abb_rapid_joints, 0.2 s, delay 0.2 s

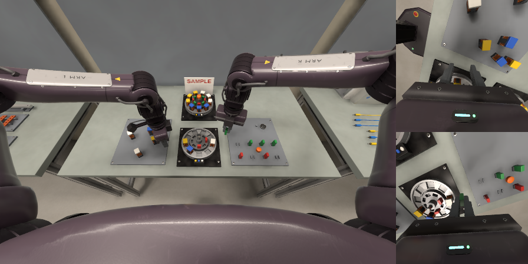R joints 108 30 -115 102 -72 12 -3, 476 -128 120, 0 -1 -100, -30 -95 1, 9. L joints 106 37 -117 111 -70 5 91, 437 150 92, 1 0 -100, 95 32 1, 39. Torso joints 779. Base. Head 0 55. Camera 128 1 610, 56 0 -83, 0 -100 0
T_ROB_R: MoveAbsJ [108.2,30.4,-114.9,101.7,-72.3,12.1,-2.6], vmax, fine, tool0;
T_ROB_R: g_MoveTo 8.9;
T_ROB_L: MoveAbsJ [106.4,37.3,-116.8,111.5,-69.5,5.4,90.6], vmax, fine, tool0;
T_ROB_L: g_MoveTo 39.3;
Set_torso [778.6];
Set_base [0.0,0.0,0.0];
Set_head [0.0,55.4];

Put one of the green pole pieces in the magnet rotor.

T_ROB_R: MoveAbsJ [106.9,14.9,-112.8,91.8,-71.3,15.6,20.4], vmax, fine, tool0;
T_ROB_R: g_MoveTo 0.0;
T_ROB_L: MoveAbsJ [109.6,53.6,-121.2,117.2,-71.2,2.9,87.9], vmax, fine, tool0;
Set_head [0.1,55.4];
